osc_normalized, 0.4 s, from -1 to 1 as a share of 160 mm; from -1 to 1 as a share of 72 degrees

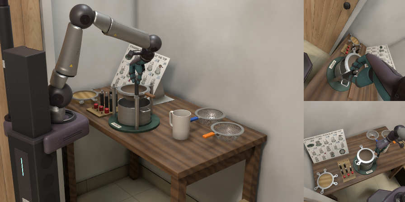R 449 -115 269, 3 1 -100, 31 95 1, 13, tips 15 32 124, 24 60 125, 7 60 125, -10 43 56, -22 41 51. Base. Camera -1103 -1334 937, 75 55 -36, 59 -81 1

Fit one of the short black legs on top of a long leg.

[0.001, -0.005, -0.066, 0.000, 0.000, 0.000, 1.00, 0.000, 0.000, 0.000, 0.000, 0.000, 0.000, 0.000, 0.000, 0.000, 0.000, 0.000, 0.000, 0.000, 0.000, 0.000, 0.000, 0.000, 0.000]
